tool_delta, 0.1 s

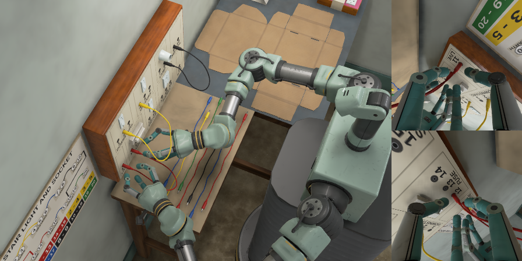R -155 1452 749, -97 20 -10, 17 32 -93, 37, tips 0 -26 147, 22 13 146, -23 14 147. L -193 1450 660, -58 24 78, -80 -37 -48, 36, tips 0 26 146, 22 -13 146, -24 -14 147. Base. Camera 1660, 0 87 49, 100 0 0

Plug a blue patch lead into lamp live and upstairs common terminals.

R501495473503506500499t500500500i500500500m501499500 L495499473500507497499t500500500i500500500m501501500 B500500500
